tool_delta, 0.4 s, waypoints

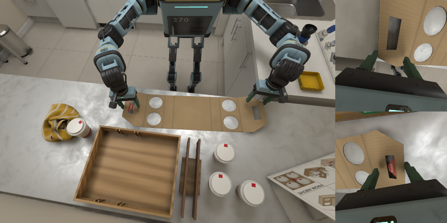R -213 681 363, 9 99 -9, -100 8 -2, 71. L 416 680 378, -11 99 -8, -98 -10 17, 72. Base. Camera 726, -3 90 43, 100 4 0

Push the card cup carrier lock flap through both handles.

R511465433496528506499 L510536433503529494499 B500500500
